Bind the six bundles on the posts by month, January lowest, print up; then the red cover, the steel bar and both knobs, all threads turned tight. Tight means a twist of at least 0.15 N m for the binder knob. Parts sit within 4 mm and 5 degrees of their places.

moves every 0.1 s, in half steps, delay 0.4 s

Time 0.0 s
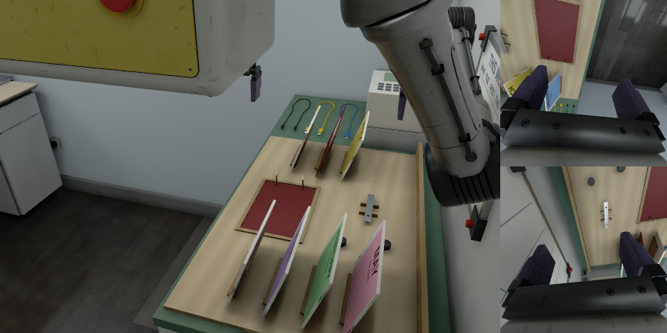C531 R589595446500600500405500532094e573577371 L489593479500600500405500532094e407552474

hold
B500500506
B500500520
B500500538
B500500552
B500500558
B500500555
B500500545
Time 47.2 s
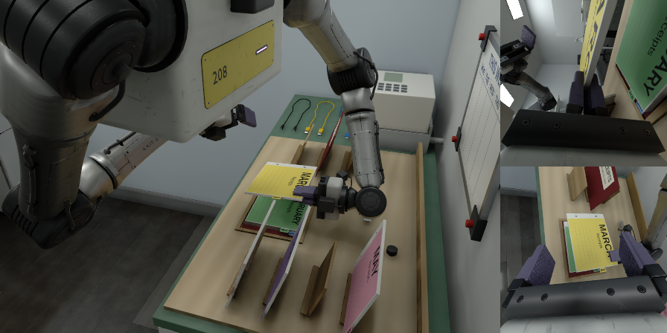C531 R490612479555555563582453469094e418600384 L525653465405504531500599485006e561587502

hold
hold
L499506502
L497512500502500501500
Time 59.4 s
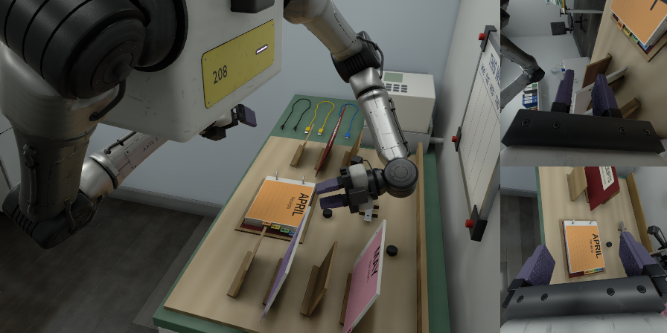C531 R490612479555555563582453469094e418600384 L538640446406532507531594484028e565579508

L526474422498508465500
L521486409495504465500
L519496396493502468500
L519508393492500470500e526528412
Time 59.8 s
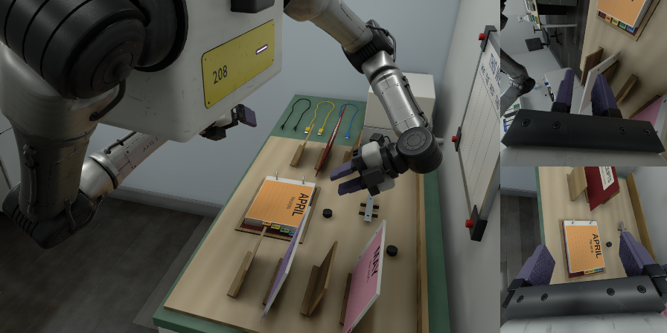C531 R490612479555555563582453469094e418600384 L545628439418555518551583479028e572574506

L516516393491498467500
L516520396491498467500
L516524396492500470500
L517526402492500472500
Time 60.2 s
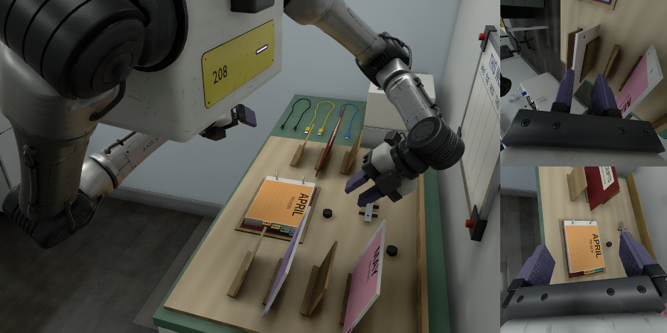C531 R490612479555555563582453469094e418600384 L550624419436574520570567474028e578579491

L516526412492500475500
L511520434494500479500
L509512455496500486500
L504506480498500493500
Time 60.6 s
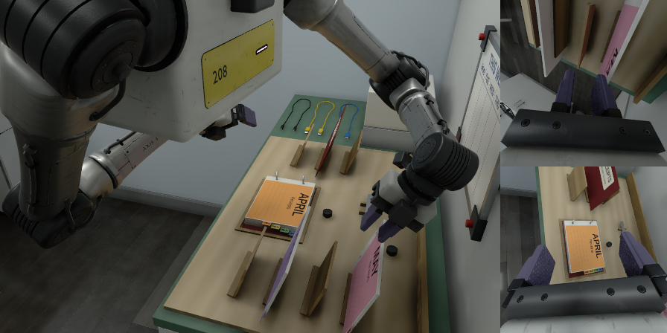C531 R490612479555555563582453469094e418600384 L553628399453587515583549472028e582585471

hold
hold
hold
L496516502
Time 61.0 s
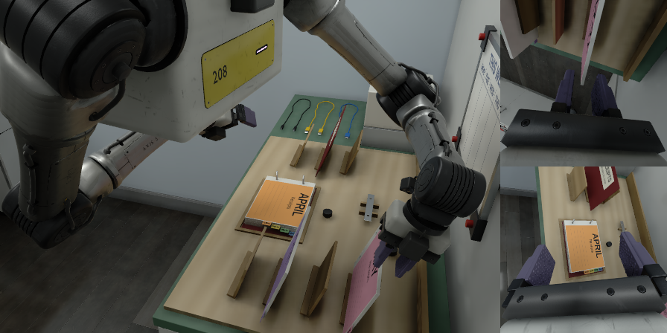C531 R490612479555555563582453469094e418600384 L556632382469594511589533470028e582587457

L489534504
L482550506
L482554506500500500472
L485548506
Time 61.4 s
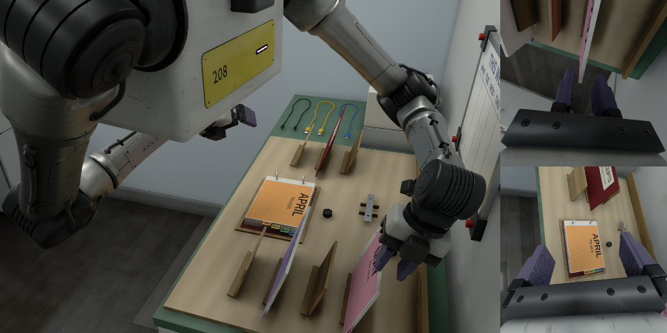C531 R490612479555555563582453469094e418600384 L557633380471595510590531469028e582587456

L490532502
L494518501
hold
hold
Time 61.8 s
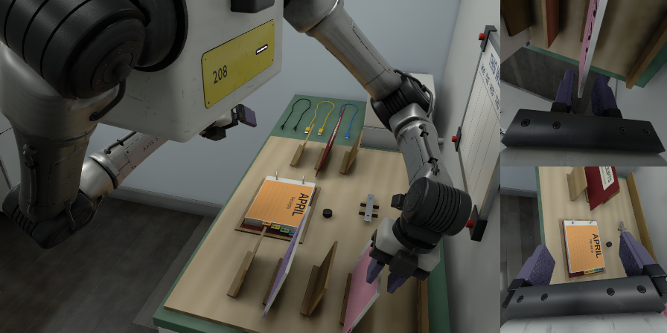C531 R490612479555555563583453469094e418600384 L554641381471595510590531470028e578591457

hold
L506480499
L511456499
L517428498
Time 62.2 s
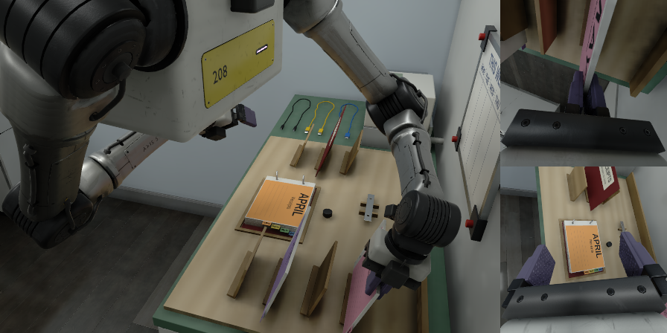C531 R490612479555555563583453469094e418600384 L552647382471595510590531470006e576592457

L519410503
L520400514500498503500
L519400527501498506500
L513406544501500508500
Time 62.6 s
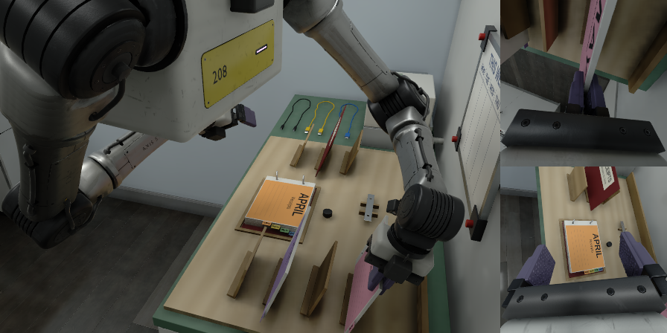C531 R490612479555555563583453469094e418600384 L553643381471595510590531469006e578591457

L507414560503500513500e533448551
L500432578504500517500e531440570
L494448591506500521500e514452587
L481472601507500526500e492468597
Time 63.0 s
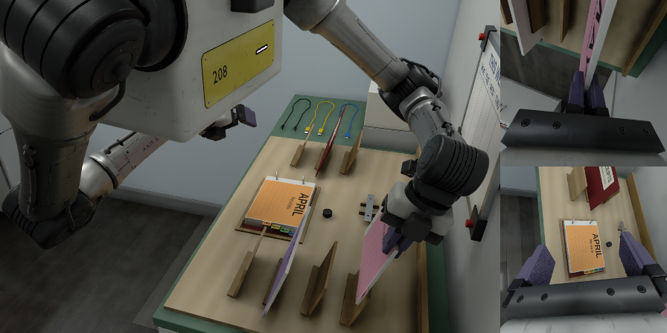C531 R490612479555555563583453469094e418600384 L557622384469595509590532470006e584584461

L474492606507500532500
L470508605509500533500
L468522601510500535500
L464534597509502536500
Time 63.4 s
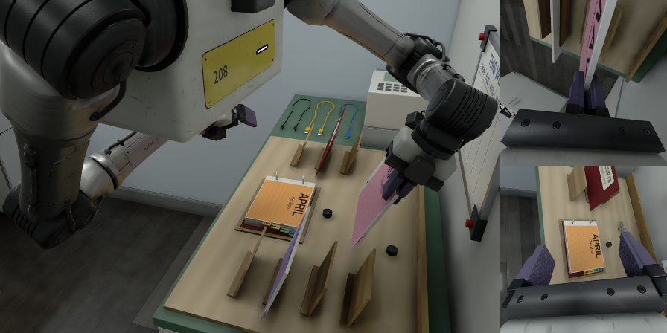C531 R490612479555555563582453469094e418600384 L558606400458590511586543471006e589573476

L461542590509502536500
L461550585510502535500
L460558579510502535500
L460562573510504535500
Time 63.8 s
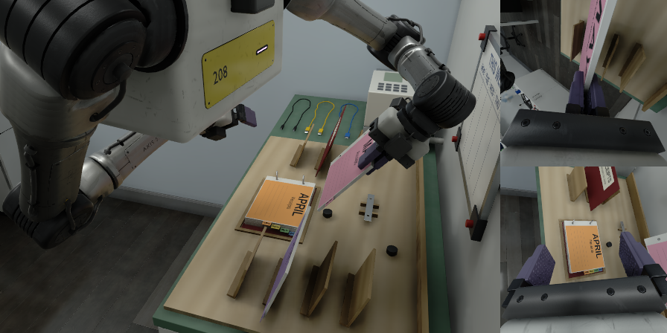C531 R490612479555555563583453469094e418601384 L551607423438577516572564474006e582568498

L458566569512504533500
L459572562512504533500
L460576558510504532500
L461580551510504532500
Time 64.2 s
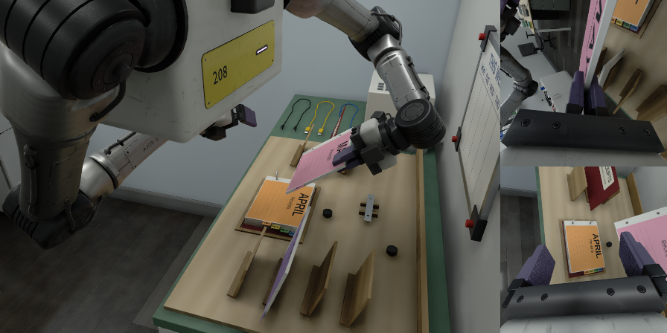C531 R490612479555555563583453469094e418600384 L543617440422559520555581477006e574567510

L461582543510504532500
L468582533508504528500
L474580525508504525500
L483562514507504519500
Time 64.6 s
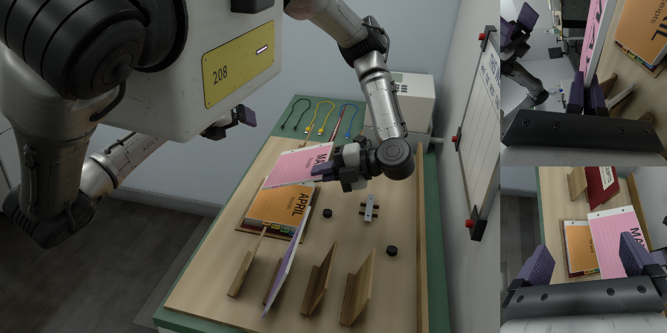C531 R490612479555555563583453469094e418600384 L534632455410535526531593483006e568573511

L492540506504504511500
L499520502502502504500
hold
L500500500503500500500
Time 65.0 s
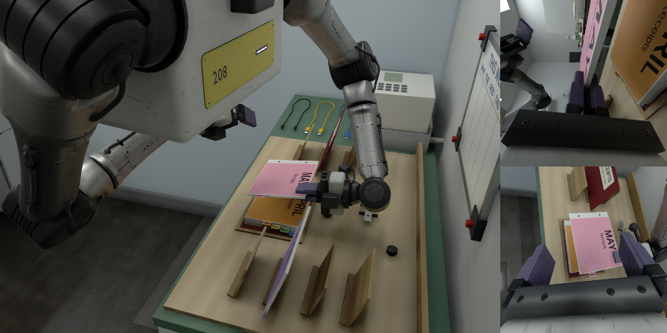C531 R490612479555555563583453469094e418600384 L526652464405509530506599489006e562586503

hold
L502500501
L499508502
L499516502503500500500
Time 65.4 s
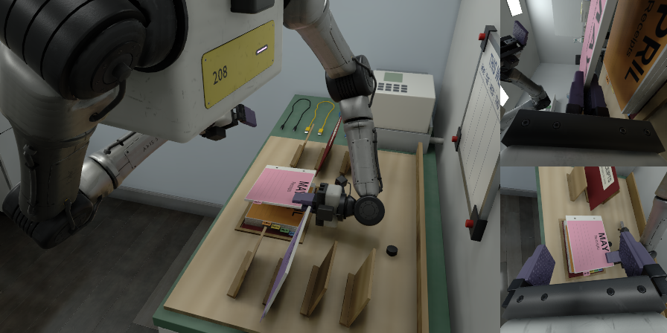C531 R490612479555555563583453469094e418600384 L524658465405504531500599490006e560591499

L497520500
L498522499
L500524500
L500524500
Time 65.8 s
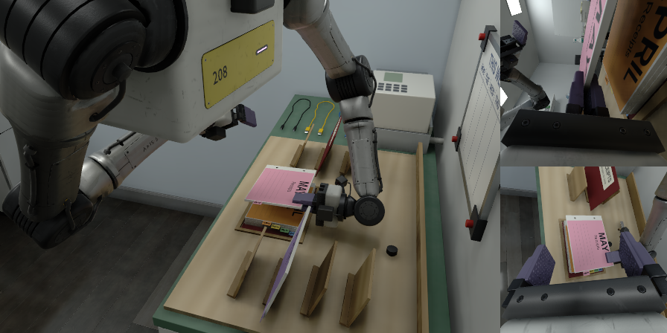C531 R490612479555555563582453469094e418600384 L525659465405504531501600491006e560591498

L500516500
hold
hold
hold
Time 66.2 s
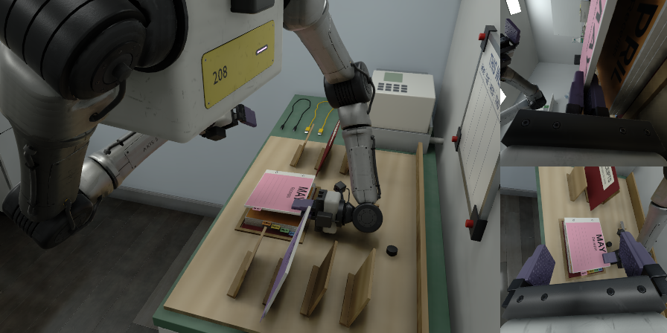C531 R490612479555555563582453469094e418600384 L524664465405503531501600491006e558594495

L500500500500500500516
hold
hold
L500498500
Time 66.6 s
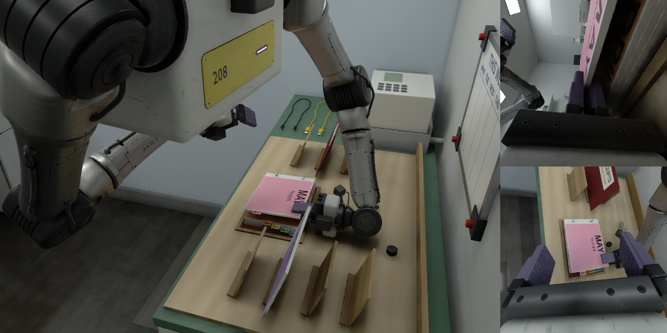C531 R490612479555555563582453469094e418600384 L524666465405504532501600491006e558595493

hold
hold
hold
hold
L507500495500498500500
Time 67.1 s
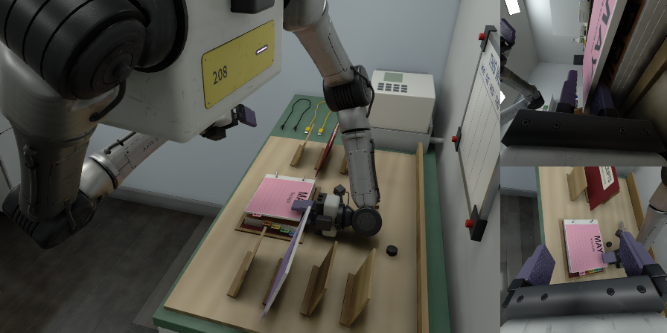C531 R490612479555555563582453469094e418600384 L524666465405504532501600491022e558595494

L516500487500492500500
L519500474500482500500e506498492
L515500457500472500500e502500494
L508500444500466500500e495506496
L499500429500462500500e490510497
L504486439498470496500
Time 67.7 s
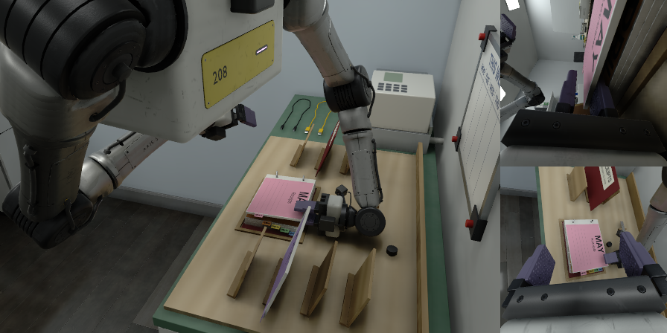C531 R490612479555555563582453469094e418600384 L526666463404504527501600492022e558595493

L520462467496486489500
L532440493494500479500
L537424502495508472500
L537422502494512469506
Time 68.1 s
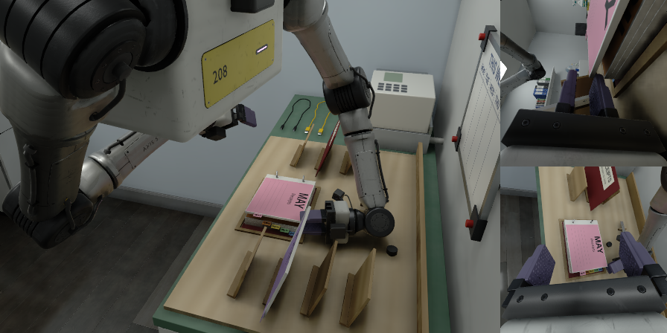C531 R490612479555555563583453469094e418600384 L528665450400504503504600492022e558596492

L535426498494514469500
L529434493497516469500
L523440488499516470500
L515448479499516470500
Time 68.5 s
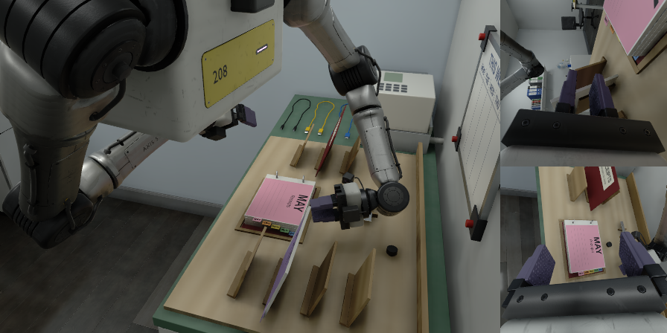C531 R490612479555555563582453469094e418600384 L534652448402521503521597488022e562587501

L506454471500516469500
L498460459500514469500
L488468446498510467500
L477476431496506468500
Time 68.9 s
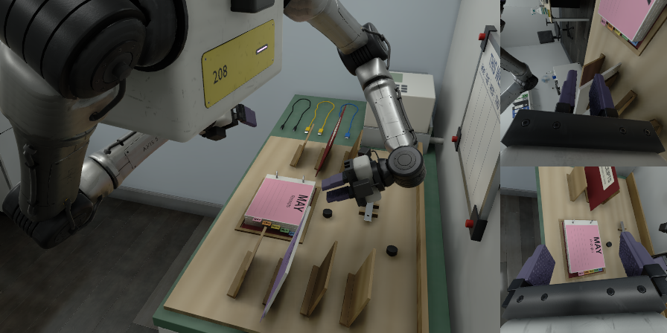C531 R490612479555555563582453469094e418600384 L540637446411544513541589482022e568576508

L467484418494502469500
L460494410493500468500e513544428
L457502407491500467500
L456508409491500467500
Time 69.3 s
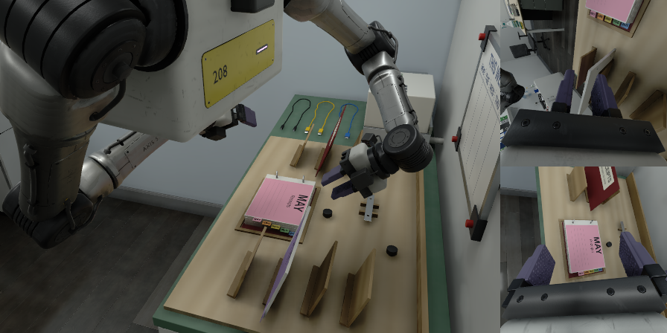C531 R490612479555555563582453469094e418600384 L539629436427565521561576477028e572574505

L455514410492500470500
L457516415492498470500
L460518420492498470500
L466514435494500476500
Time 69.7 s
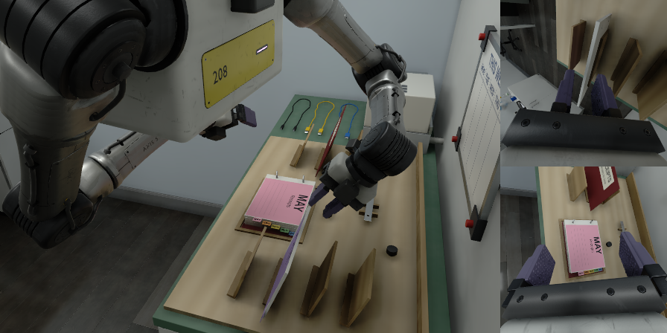C531 R490612479555555563582453469094e418600384 L531628416445582517577558473028e575583490

L476510454496500483500
L488506474498500490500
L496502492498500496500
hold
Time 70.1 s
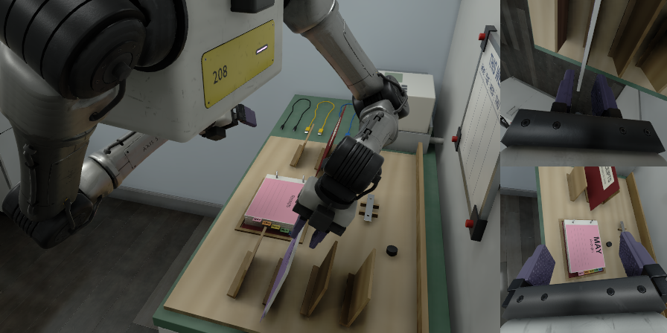C531 R490612479555555563582453469094e418600384 L522632400463592512587539471028e572595469

hold
hold
L493516502
L489534504
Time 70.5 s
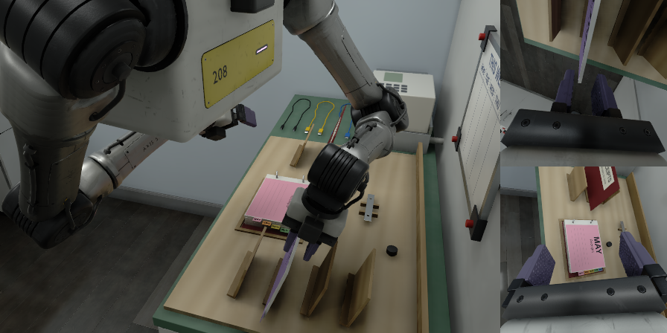C531 R490612479555555563583453469094e418600384 L519633393471595510590531470028e569598461

L482550506
L482554506500500500472
L485546506
L489534504
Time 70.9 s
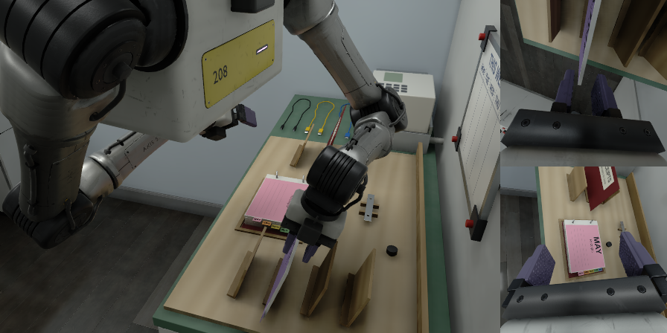C531 R490612479555555563582453469094e418600384 L519634393471595510590531470028e569598461

L494518501
hold
hold
L506482499
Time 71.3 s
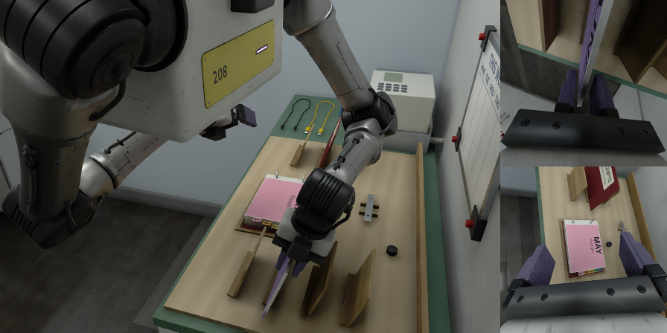C531 R490612479555555563583453469094e418600384 L515645394471595510590531470022e565601463

L511460499499500502500
L526438509501500508500
L539426525506500518500
L549424541509500523500
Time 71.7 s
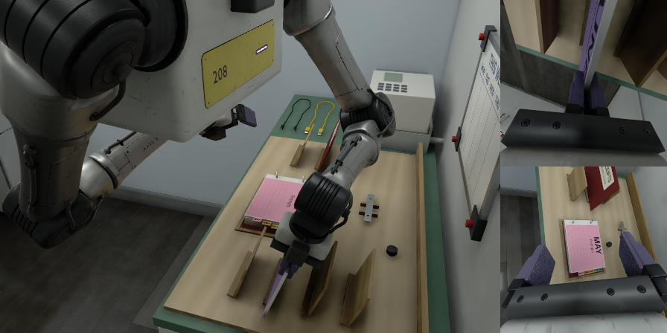C531 R490612479555555563582453469094e418600384 L514647394471595510590531470006e564602463

L552428551508500528500
L550436562508500530500
L546442572510500532500
L542452581510500535500
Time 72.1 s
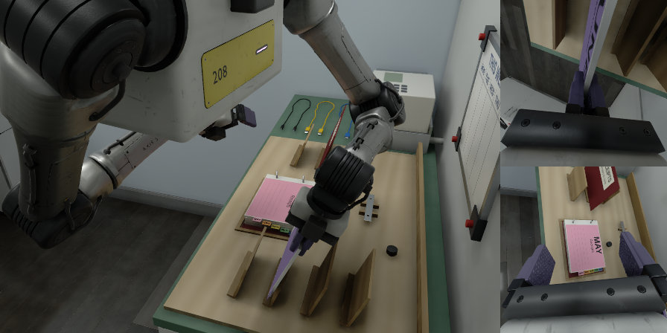C531 R490612479555555563582453469094e418600384 L521633398462592512587540471006e569597466

L535462589510500535500
L524480596510500535500
L513498600510500535500
L502518598509502533500
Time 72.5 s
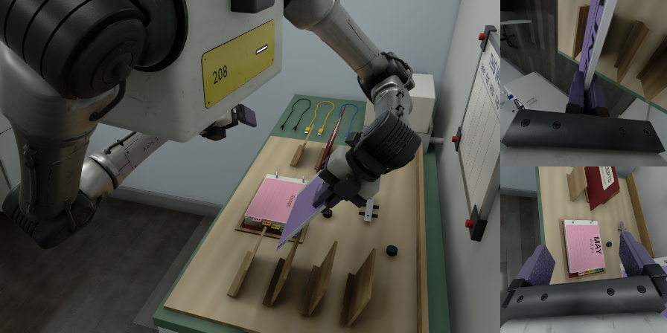C531 R490612479555555563583453469094e418600384 L530621410445582516577558474006e577586482

L494534594509502533500
L485550587508502530500
L479562579508502530500
L475572568508502528500
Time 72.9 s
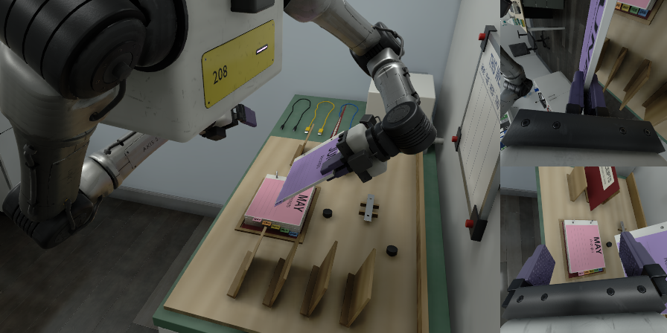C531 R490612479555555563583453469094e418600384 L536616433423561521557579479006e575574502

L475578558508504528500
L475582549510504529500
L474586541510504529500
L477584531510504526500
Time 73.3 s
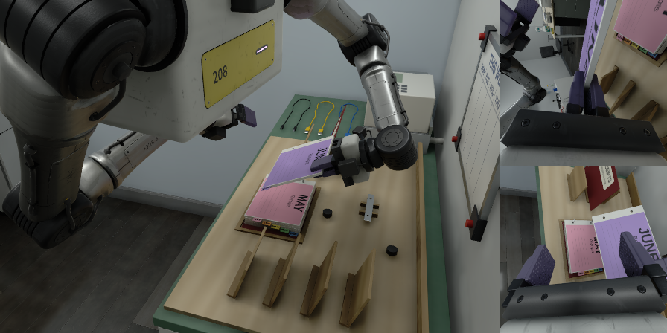C531 R490612479555555563583453469094e418600384 L532628452412539525536592483006e569571512

L484578523510504526500
L490560515507504519500
L494540508505504512500
L499520504
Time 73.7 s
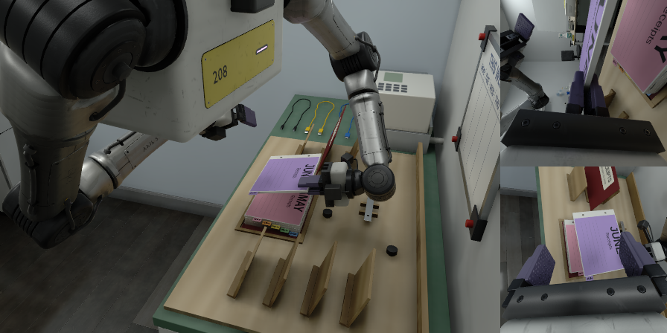C531 R490612479555555563583453469094e418600384 L527644461406520528517598487006e563580508

L500504500502500501500
hold
hold
L500508500
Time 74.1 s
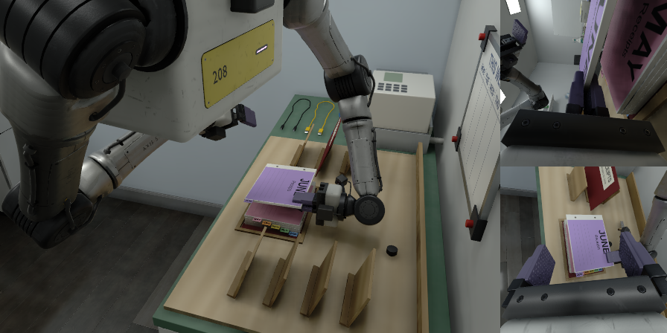C531 R490612479555555563583453469094e418600384 L525658465405504532501600492006e559591499

L498516499
L497518500
L499518502
L500518500
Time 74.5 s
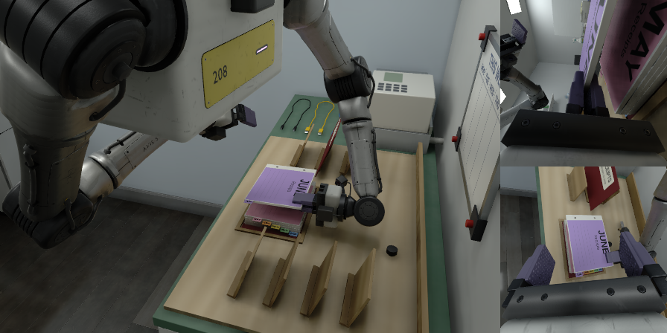C531 R490612479555555563583453469094e418600384 L525659465405504532501600492006e559592498

L500518500
L500512500
hold
hold
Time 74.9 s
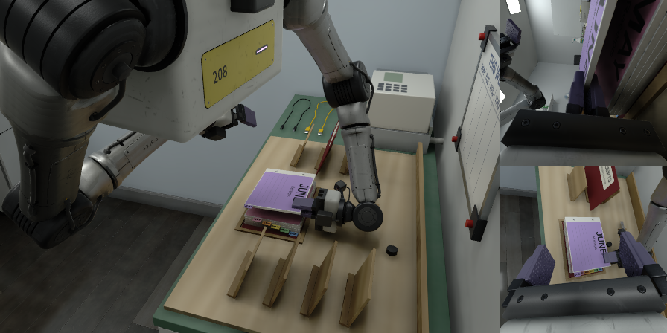C531 R490612479555555563583453469094e418600384 L524663465405503532501600492006e558594496

hold
L500500500500500500512
hold
hold
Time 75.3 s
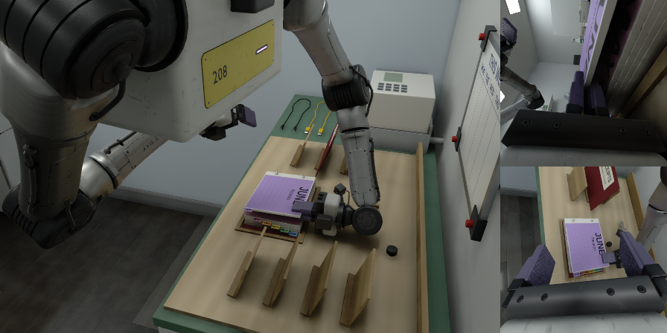C531 R490612479555555563582453469094e418600384 L524665465405504532501600492006e557595494

hold
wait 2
L501500498
L510500491502494501500
L519500480500486500500
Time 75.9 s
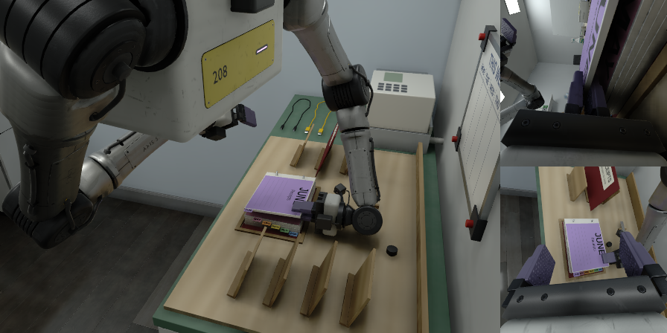C531 R490612479555555563582453469094e418600384 L524665465405504532501600492012e557595494

L519500464500476500500
L512500451500468500500e501502496
L501500436500464500500
L501498430500466497500
